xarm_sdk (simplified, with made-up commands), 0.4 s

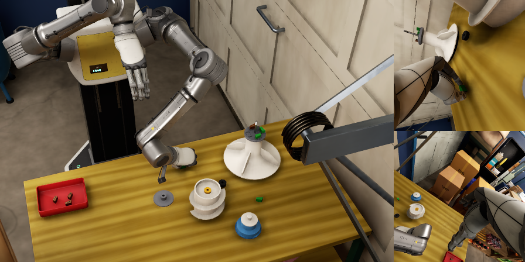R 614 10 527, 0 0 -100, 100 0 0, 104, tips 9 -10 133, 25 112 135, 7 113 135, -11 113 131. L 538 172 20, -51 7 -86, -12 -99 -1, 9, tips 15 -31 134, 17 -65 136, 7 -48 69, -11 -46 61. Base. Camera 1824 -237 1544, -67 24 -70, 33 95 1
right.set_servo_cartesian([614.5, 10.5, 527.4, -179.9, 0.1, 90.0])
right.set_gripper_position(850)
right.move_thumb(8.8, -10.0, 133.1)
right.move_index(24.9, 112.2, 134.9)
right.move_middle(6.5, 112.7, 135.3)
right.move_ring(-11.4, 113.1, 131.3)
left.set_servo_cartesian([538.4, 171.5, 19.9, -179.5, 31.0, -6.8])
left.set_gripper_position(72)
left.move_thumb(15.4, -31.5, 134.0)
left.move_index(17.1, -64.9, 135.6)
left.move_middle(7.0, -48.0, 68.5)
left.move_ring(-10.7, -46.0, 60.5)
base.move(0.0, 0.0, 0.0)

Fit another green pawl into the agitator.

right.set_servo_cartesian([614.3, 10.6, 527.5, -179.9, 0.0, 90.0])
left.set_servo_cartesian([540.5, 182.5, 50.3, -179.6, 31.1, -17.1])
left.set_gripper_position(0)
left.move_thumb(16.4, -42.4, 131.7)
left.move_index(18.9, -53.7, 132.1)
left.move_middle(6.9, -47.8, 68.5)
left.move_ring(-10.6, -45.4, 60.8)
base.move(0.1, 0.1, 0.0)
